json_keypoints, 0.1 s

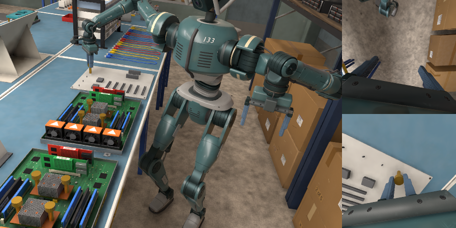R 146 -613 54, 0 0 -100, -36 -93 0, 24. L 351 408 219, 0 0 -100, -26 97 0, 110. Base. Camera 1183 567 679, -74 -44 -50, -57 81 12
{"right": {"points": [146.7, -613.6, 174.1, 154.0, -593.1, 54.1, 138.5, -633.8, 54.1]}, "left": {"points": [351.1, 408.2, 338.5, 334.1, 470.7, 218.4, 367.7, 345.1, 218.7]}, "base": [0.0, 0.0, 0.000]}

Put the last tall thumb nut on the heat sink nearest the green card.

{"right": {"points": [148.1, -611.0, 190.6, 151.1, -601.4, 70.6, 144.4, -620.3, 70.6]}}
